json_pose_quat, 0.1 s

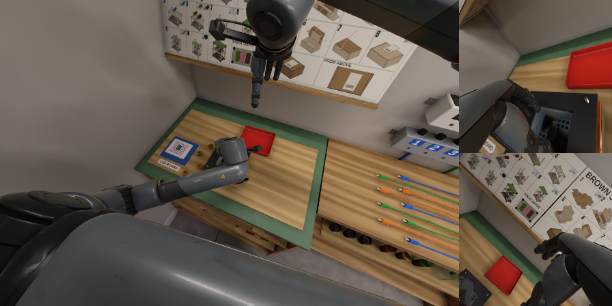R 503 49 453, 0 0 -100, 100 0 0, 96, tips 17 -13 122, 29 106 123, 6 107 125, -18 107 121. L 487 134 116, 0 -1 -100, -79 -61 0, 46, tips 17 -15 124, 26 -78 125, 6 -78 125, -13 -40 66. Base. Head 16 56. Camera 118 20 712, 54 15 -83, 28 -96 0
{"right": {"position": [0.503, 0.049, 0.453], "rotation": [0.000, 0.707, 0.707, 0.000], "gripper": 0.096, "thumb": [0.017, -0.013, 0.122], "index": [0.029, 0.106, 0.123], "middle": [0.006, 0.107, 0.125], "ring": [-0.018, 0.107, 0.121]}, "left": {"position": [0.487, 0.134, 0.116], "rotation": [0.003, 0.897, -0.443, 0.003], "gripper": 0.046, "thumb": [0.017, -0.015, 0.124], "index": [0.026, -0.078, 0.125], "middle": [0.006, -0.078, 0.125], "ring": [-0.013, -0.040, 0.066]}, "base": [0.000, 0.000, 0.000], "head": [0.279, 0.977]}

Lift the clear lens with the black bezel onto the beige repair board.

{"left": {"position": [0.487, 0.133, 0.115], "rotation": [0.003, 0.895, -0.447, 0.003], "gripper": 0.045, "middle": [0.006, -0.078, 0.124], "ring": [-0.013, -0.040, 0.067]}}
